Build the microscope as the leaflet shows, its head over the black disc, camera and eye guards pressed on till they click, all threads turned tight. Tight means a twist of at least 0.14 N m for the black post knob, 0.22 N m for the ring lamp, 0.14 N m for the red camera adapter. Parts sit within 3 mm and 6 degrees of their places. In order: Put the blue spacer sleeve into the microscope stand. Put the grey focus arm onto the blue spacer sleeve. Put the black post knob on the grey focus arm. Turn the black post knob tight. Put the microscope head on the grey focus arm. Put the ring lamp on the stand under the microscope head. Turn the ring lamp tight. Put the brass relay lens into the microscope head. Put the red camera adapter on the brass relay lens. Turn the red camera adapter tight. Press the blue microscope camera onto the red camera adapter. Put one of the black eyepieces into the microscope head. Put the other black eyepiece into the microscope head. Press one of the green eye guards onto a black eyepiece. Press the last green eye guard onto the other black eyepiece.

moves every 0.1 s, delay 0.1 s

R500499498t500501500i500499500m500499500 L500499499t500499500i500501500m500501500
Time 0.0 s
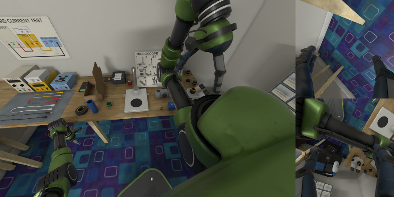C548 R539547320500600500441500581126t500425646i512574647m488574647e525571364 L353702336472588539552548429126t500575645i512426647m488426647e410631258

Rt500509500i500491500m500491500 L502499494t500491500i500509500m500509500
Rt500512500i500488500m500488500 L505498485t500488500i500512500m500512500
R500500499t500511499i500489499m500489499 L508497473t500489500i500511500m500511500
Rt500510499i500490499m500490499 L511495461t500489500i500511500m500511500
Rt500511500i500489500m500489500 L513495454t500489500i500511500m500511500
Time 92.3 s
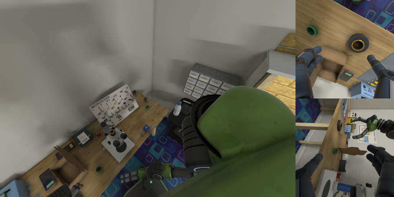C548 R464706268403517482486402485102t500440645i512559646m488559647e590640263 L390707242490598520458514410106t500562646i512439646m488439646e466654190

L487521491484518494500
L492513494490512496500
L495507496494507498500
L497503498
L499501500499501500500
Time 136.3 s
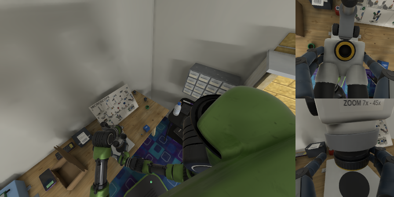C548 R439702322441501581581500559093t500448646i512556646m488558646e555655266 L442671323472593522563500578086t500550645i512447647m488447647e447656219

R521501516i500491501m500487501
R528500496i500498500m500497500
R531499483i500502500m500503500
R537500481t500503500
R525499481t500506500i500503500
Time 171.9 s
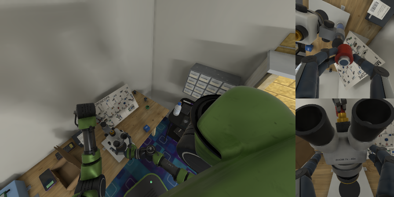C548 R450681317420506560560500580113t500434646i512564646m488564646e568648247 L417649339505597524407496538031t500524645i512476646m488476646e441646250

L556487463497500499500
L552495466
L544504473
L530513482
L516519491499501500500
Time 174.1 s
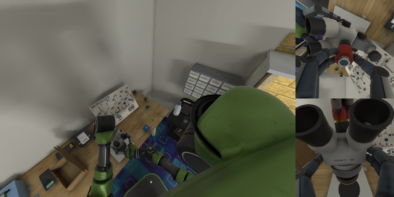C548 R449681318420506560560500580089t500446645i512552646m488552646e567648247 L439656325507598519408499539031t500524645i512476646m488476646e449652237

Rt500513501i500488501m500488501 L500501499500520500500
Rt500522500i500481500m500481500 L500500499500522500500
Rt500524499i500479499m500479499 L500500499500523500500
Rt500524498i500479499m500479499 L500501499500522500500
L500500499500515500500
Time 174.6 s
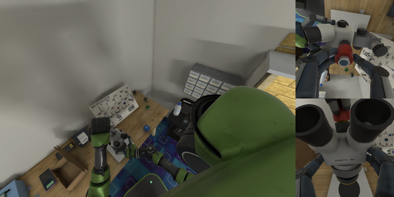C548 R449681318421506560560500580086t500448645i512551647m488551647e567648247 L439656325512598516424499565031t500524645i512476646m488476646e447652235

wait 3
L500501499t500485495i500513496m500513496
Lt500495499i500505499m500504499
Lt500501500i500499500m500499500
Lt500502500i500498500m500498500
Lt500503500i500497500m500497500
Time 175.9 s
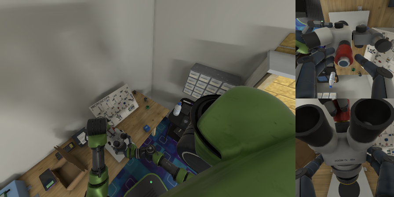C548 R449681318421506560561500580086t500448645i512551646m488551646e567648247 L439657325514598515431499572049t500533645i512468647m488468646e446652234

L500499499500499500500
L501499498501493500500
L501499498501486500500
L501499497501480500500
L500499498500478500500
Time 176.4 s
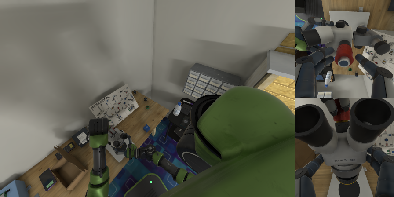C548 R449681318421506560561500580086t500448645i512551646m488551646e567648247 L439656325512598517421498562049t500534646i512467647m488467646e447652235

L500498498500478500500
L499498499500480500500
L493499501500487500500
L486499501
L477499490500498501500
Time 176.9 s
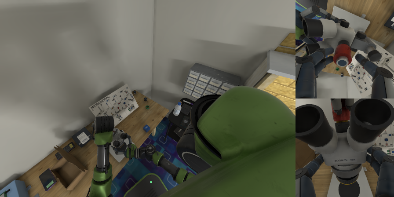C548 R449681318421506560560500580086t500448645i512551647m488551646e567648247 L437656326507598520408499540051t500534646i512466647m488466647e448652237

L478499477
R501500499 L504500472
L533501478m500512499
L536501499
L522500518m500502500
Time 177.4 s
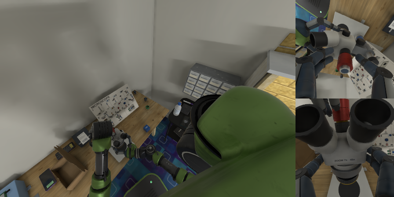C548 R449681318420506560560500580086t500448645i512551647m488551647e567648247 L441656319506598520408497539049t500534646i512467647m488468646e450653232

L516500527
L517500529m500499501
L497500531500501499500t500495499m500499500
L472499530t500493499
L465498507
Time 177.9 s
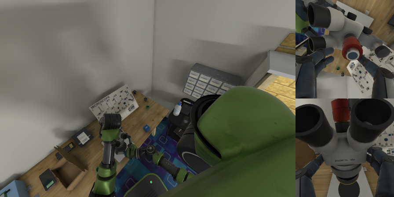C548 R449681318421506561561500580086t500448645i512552646m488551646e567648247 L441656332506598519408498539050t500534645i512467647m488467647e449650242

L475499479t500499500
L479499461t500501500
L480500457i500510499
L504500465i500512499
L533501477i500505499m500511499
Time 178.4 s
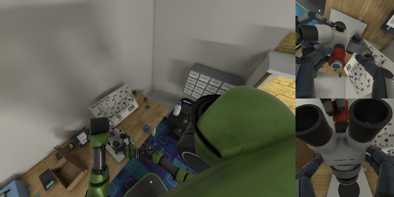C548 R449681318420506560560500580086t500447645i512550647m488550647e567649247 L433656320507598520408498539053t500534645i512467647m488462647e447653233

L537500499i500501500
L523500518i500498500m500502500
L516500527
L517500528t500497500
L497500530t500494500
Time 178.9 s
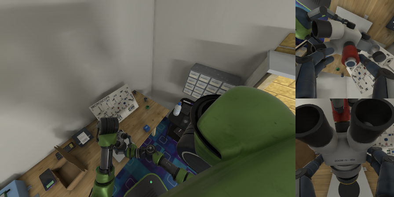C548 R450681318421506561561500579086t500448645i512551646m488551646e567648247 L445656326506598520408498539056t500540646i512467646m488467646e451651238

L472499530t500492500
L465498507t500496500
L475498479t500499500
L479499460t500501500
L480500457i500510499
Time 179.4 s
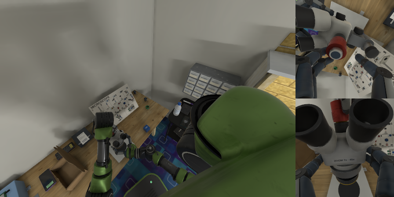C548 R449681317420506560560500580086t500447645i512550647m488550647e567648247 L435656327507598520408498539055t500533646i512459647m488464647e447651238

L504500465i500511499
L533501477i500504500m500511499
L537501499i500500501
L522500518i500499500m500502500
L516499527i500499500m500499500
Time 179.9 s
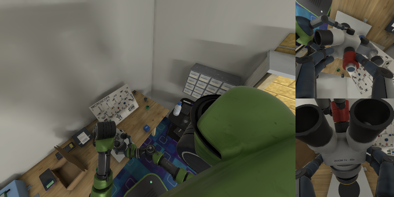C548 R449681318421506561561500579086t500448645i512551646m488551646e567648247 L442656321506598520408497539052t500537646i512468647m488468646e450653233

L517500528m500499500
L497500530t500494499
L472499530t500492499
L465498508t500496500
L475499480t500500501
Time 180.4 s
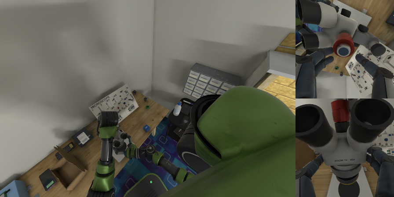C548 R449681318420506560560500580086t500448645i512551646m488551646e567648247 L437656333507598519408498540050t500533645i512463647m488467646e448649243

L479499460t500501500
L476499457t500501500i500510499
L479499470i500512499
L487500485i500505500m500511500
Li500501500m500514499
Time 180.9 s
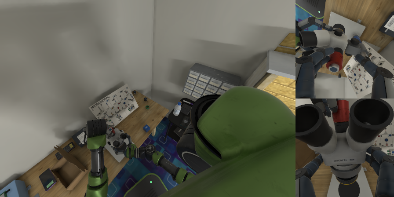C548 R449681318420506560560500580086t500447645i512550647m488550647e567649247 L430656320507598520408498540052t500534646i512469646m488460647e446653233

Li500498500m500513499
Lm500512498
L504499499m500512498
L525500494
L546500492m500510499
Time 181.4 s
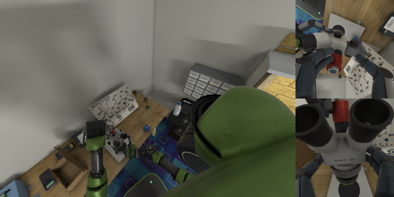C548 R449681318420506560560500580086t500447645i512550647m488550647e567648247 L432656319507598520408498540048t500534646i512467646m488470646e447653232

L542500504
L523500518m500498501
L515499526m500494501
L517500528m500493501
L498500531t500494499
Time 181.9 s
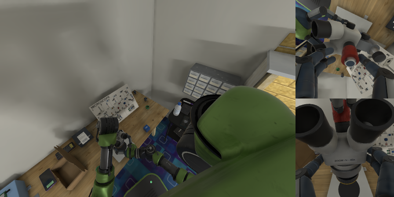C548 R450681318421506561561500579086t500448645i512551646m488551646e567648247 L444656326506598520408498539054t500540646i512467646m488470646e451651238

L473499530t500493499
L465498507
L475499479t500500501
L479499460
L480500457t500501500i500510499
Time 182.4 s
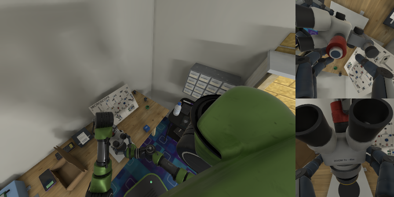C548 R449681317420506560560500580086t500447645i512550647m488550647e567648246 L435656327507598520408499539055t500534646i512459647m488464647e447651238

L504500465i500512499
L533501477i500505500m500511499
L537500498i500501500m500508499
L523499517i500498500m500502500
L516499526
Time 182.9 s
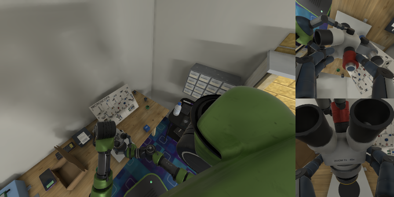C548 R449681318421506561561500579086t500448645i512551646m488551646e567648247 L442656321506598520408498539051t500537645i512468646m488468646e450653233

L517500529t500497500m500499500
L497500531
L472499530t500492500
L465498507t500496500
L475499479t500499500
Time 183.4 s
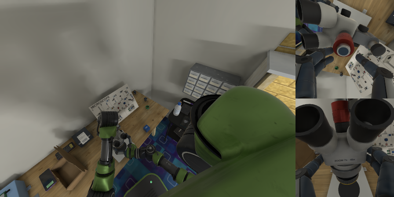C548 R449681318420506560560500580086t500448645i512551646m488551646e567648247 L437656333507598519408498540051t500533646i512463647m488467647e448649243

L479499461t500501500
Rt500527499i500483499m500482499 L480499457i500509499
L505500464i500512499
L533501476m500507500
L537501498i500501500m500507499
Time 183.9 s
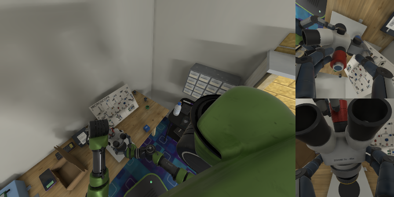C548 R450682318420506560560500580086t500447645i512550646m488550646e567648247 L437656319507598520408498539050t500534646i512469646m488465647e449653231

L522499518m500502500
L516500527
Rt500522499i500478499m500477499 L517499529i500499500
L498499531
L473499530t500492499
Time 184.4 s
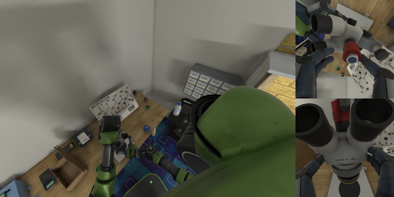C548 R450682318421506561561502579086t500449645i512552646m488553646e567648247 L445656329506598520408498539052t500537646i512468646m488467647e451651240

L465498507t500496499
L474499479t500499500
L479499461t500501500
Rt500526498i500482499m500481499 L480500457i500508500
L505500465i500510499
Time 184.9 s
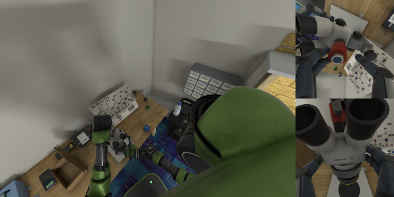C548 R449681318420506560560499580086t500446645i512549646m488550646e567648247 L433656323507598520408498539055t500534645i512464647m488460647e447652235

L533501476i500505500m500508499
L537500499i500501500m500507499
L522500518i500499500m500502500
L515500527
Rt500522499i500477500m500477500 L516499528
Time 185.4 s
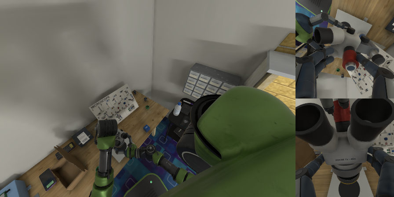C548 R450682318421506561561502579086t500450645i512553645m488553646e567648247 L442656323506598520408498539054t500538645i512468647m488467647e450652235

L498499531t500495500
L473498530t500493500
L466498507
L477499481t500499500
L496501471t500501500
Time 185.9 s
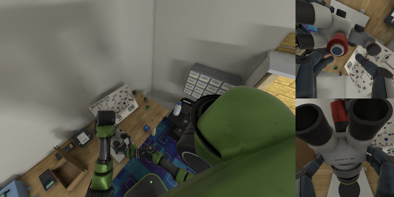C548 R449681317420506560560500580086t500447645i512550646m488551646e567648246 L436656330507598520408498539052t500533646i512460647m488467647e448650240

Rt500526498i500481499m500480499 L507501476t500501500i500508499
L510500488i500509499
L506500495i500504500
Li500500501
Li500499500
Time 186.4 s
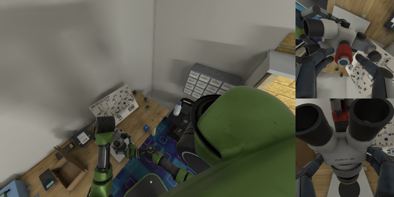C548 R449682318421506560561501580086t500448645i512551646m488551646e567648247 L439657325506598520408498540049t500534646i512468647m488467647e449652236

Li500499500
hold
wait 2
L501499498
hold
hold
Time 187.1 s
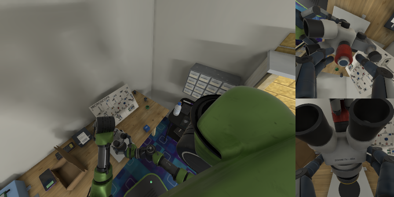C548 R449682318421506560561501580086t500448645i512551646m488551646e567648247 L439656325506598520408498540050t500534646i512468647m488467647e449652236

hold
Lt500496500i500504500m500505500
Lt500495500i500505500
Lt500495500i500505500m500506500
Lt500495500i500505500m500506500
Lt500495500i500505500m500506500
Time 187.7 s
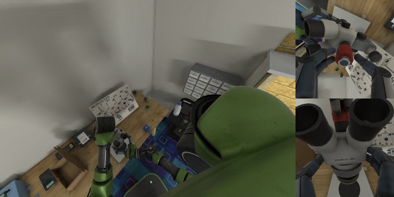C548 R449682318421506560561501580086t500448645i512551646m488551646e567648247 L439656325506598520408498540040t500529646i512472647m488473647e449652236

Lt500495500i500505500m500506500
Lt500499500i500505500m500501500
Lt500495498i500503499m500505498
Lt500487495i500509497m500511496
Lt500479492i500515495m500517494
L499499498500501500500t500478492i500516495m500518494
L499499498500508500500i500516495
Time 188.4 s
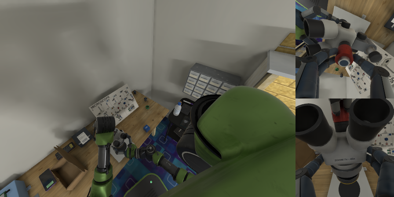C548 R449682318421506560561501580086t500448645i512551646m488551646e567648246 L439657325507598520408498540031t500524645i512477646m488476646e449652236

L499498498500515500500t500480493
L500498499500520500500
L500499499500522500500
L500499499500523500500
L500499499500523500500
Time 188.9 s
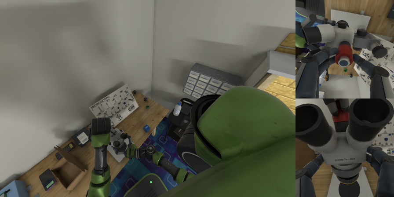C548 R449682318421506561561501579086t500448645i512551646m488551646e567648247 L439657325512598516423499564031t500524645i512477646m488476646e447652234

L500498499500523501500
L500499499500523500500
L499499499500524500500
L499499499500522500500
L499499499501516500500
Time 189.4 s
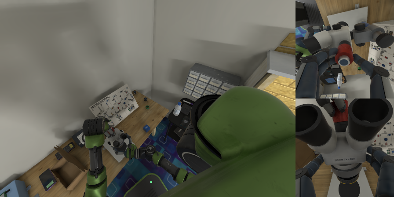C548 R449681318421506561561500579086t500448645i512551646m488551646e567648247 L439656325516598511448499586031t500524644i512476647m488478646e445652234

Li500518494m500515495
L499499498500504500500
hold
hold
Lt500485495i500515495m500510497
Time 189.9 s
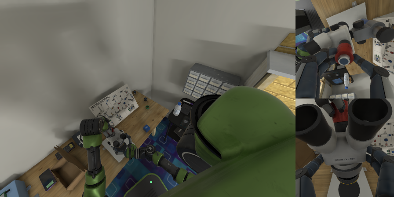C548 R449681318421506561561500579086t500448645i512551646m488551646e567648247 L439656325517598510455498589032t500525645i512474647m488478646e445652234

Lt500495499i500505499m500503499
Lt500501500i500499500m500499500
Lt500502500i500498500m500498500
Lt500503500i500497500m500497500
Lt500504500i500496500m500496500
Lt500508500i500494500m500491500
Lt500506501m500490500
Lm500494500
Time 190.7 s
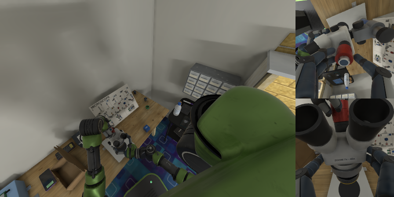C548 R449682318421506560561501580086t500448645i512551646m488551646e567648247 L439656325517598510455498589046t500532645i512468647m488470647e445652234

Lm500498500
Lm500501500
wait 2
R500499498t500512500i500490500m500490500 L499490497
R501499497t500499500i500500501m500500501 L496480495500499500500
Rt500498500i500501500m500501500 L493471493500495497500
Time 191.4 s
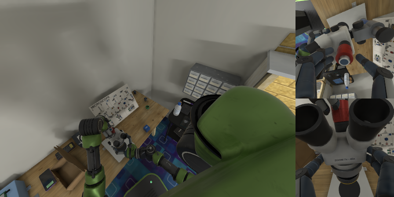C548 R449682318421506560561501580088t500447645i512552646m488553646e567648247 L438653325517598510455498589051t500534646i512467647m488467647e444652235

Rt500497500i500502500m500502500 L490470489500490494500
Rt500497500i500503500m500503500 L487482484500481488500
R502499498t500493500i500507500m500507500 L486499477499475483500
R509499492t500491500i500509500m500509500 L488519468496476478500
R519498485 L492530461493481476500
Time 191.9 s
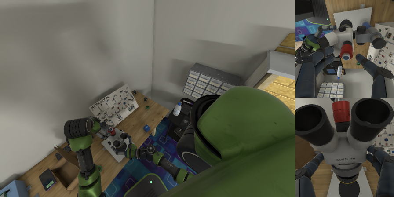C548 R451681317420506560560500580103t500439645i512560646m488560646e568648246 L433649317533593516433511574051t500534646i512467647m488467647e441653233

R530498478503501499500i500503500m500503500 L499538457489488475500
R534498476506502499500 L504538458488492476500
R526499482 L504527470491496483500
hold
R504500498501500500500
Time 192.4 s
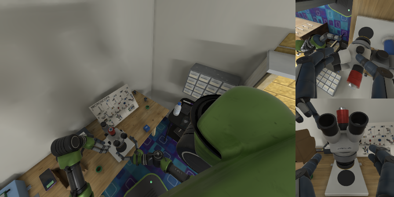C548 R462681309421504562562495579110t500436645i512563646m488563646e576642239 L434662303558581510432541561051t500534646i512467647m488467647e442656220

R500500501 L500500500
L500500500
hold
hold
hold
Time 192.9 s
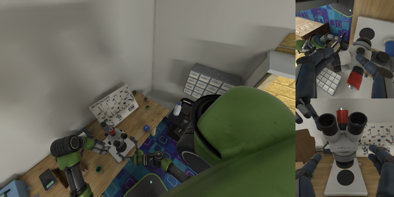C548 R462681309421504562561495579110t500436645i512563646m488563646e576642238 L434662302558581509432541561051t500534646i512467647m488467647e442656219

R501499499
L500500500
R501500500
hold
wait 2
R506502503513503496500t500505500i500495500m500495500 L505515485495493491500
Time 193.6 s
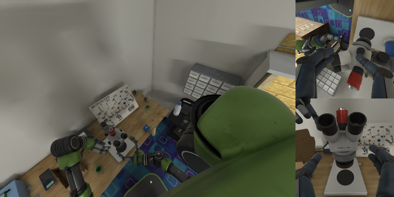C548 R462681310421504562561495579110t500436645i512563646m488563646e576641238 L434662303558581509432541561051t500534646i512467647m488467647e442656219

R512505507527507492500t500513500i500487500m500488500 L511532471490487482500
R515508510536509488500t500513500i500487500m500488500 L519543462489486476500
R515509510538509486500t500513500i500487500m500488500 L525544463492490475500
R514509511538509484500t500501500i500499500m500499500 L532541469499498474500
R514509513537509483500t500507500i500494500m500494500 L535537476506503475500
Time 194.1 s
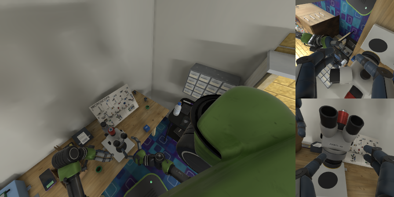C548 R467683314427486567565454561080t500451645i512548646m488549646e576641238 L442677291578562511440566545051t500534646i512467647m488467647e450657203

R513509514536510481500t500504500i500496500m500496500 L531528484508503480500
R513510516534510479500t500505500i500495500m500495500 L522519489506501486500
R512510516532511476500t500503500 L512510494
R513510518530511475500t500512499i500491500m500491500 L505504497502500497500
R512509517527510475500t500501500i500498500m500497500
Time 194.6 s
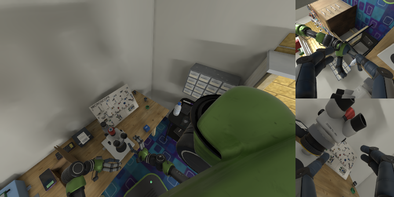C548 R473687321431472566549414515070t500457645i512543646m488544646e575642238 L453686285591540512460575552051t500534646i512467647m488467647e455656195

R511508517523509476500
R511508517521508475500
R511509518520508472500
R512510520521507468500
R512510521520506465500
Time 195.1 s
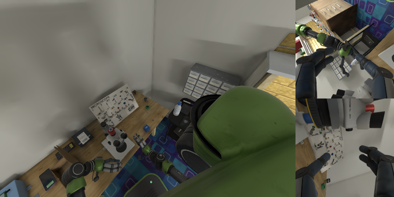C548 R478692329428477565510403477067t500457645i512541646m488541646e573643237 L453686285591540513460575553051t500534646i512467647m488467647e455656195

R513510522518505463500
R512510521515504462500
R512510521513502461500
R512510521510500460500
R513511522507498459500
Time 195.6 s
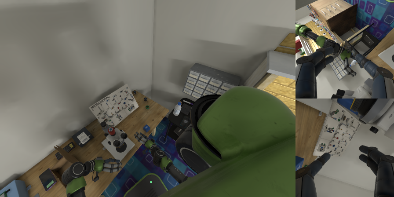C548 R483697338425503566456423454067t500457645i512541646m488541646e569644236 L453686284591540513460575553051t500534646i512467647m488467647e455656195

R513510522504497458500
R513510521501496458500
R513510521498495459500
R514510522494493460500
R514509522490492461500
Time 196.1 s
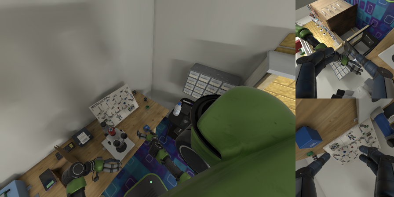C548 R489703348437547562422466447067t500457645i512541646m488542646e562648240 L453686285591540513460575553051t500534646i512467647m488467647e455656195

R514508522486491462500
R514508521482489463500
R514508520480488466500
R514507518479488470500
R513506515481489476500
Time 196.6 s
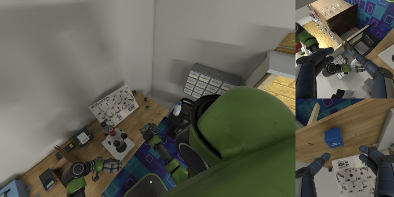C548 R497708357467587537422497438067t500457645i512541646m488542646e547655256 L453686284591540513460575553051t500534646i512467647m488467647e455656195

R509503510486491484500
R506501506491494491500
hold
hold
hold
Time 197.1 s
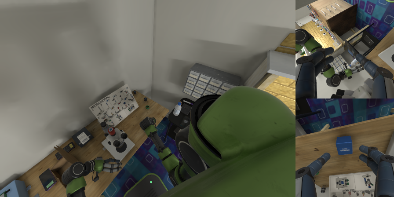C548 R500710360482597518428500430067t500457645i512541646m488542646e542656264 L453686284591540513460575553051t500534646i512467647m488467647e455656195

hold
R498508501
R497517503500499500500
R495526504500498500500
R495529505
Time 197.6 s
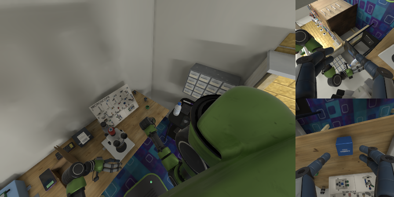C548 R499714361482597518429500430067t500457645i512541646m488542646e541656265 L453686284591540513460575553051t500534646i512467647m488467647e455656195

R495526504
R496520503
R498512501
hold
hold
